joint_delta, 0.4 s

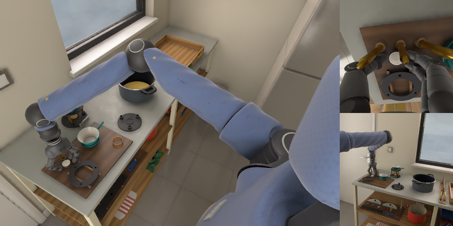R joints 96 12 -117 82 -64 8 -108, 838 18 893, 1 0 -100, -2 -100 0, 47, tips 0 -36 176, 15 34 178, -15 34 178. Torso joints 787. Base. Camera 178 181 1825, 36 -59 -72, -80 -59 8

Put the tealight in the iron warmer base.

R500500500500500500500487t500506500i500492500m500492500 B500500500
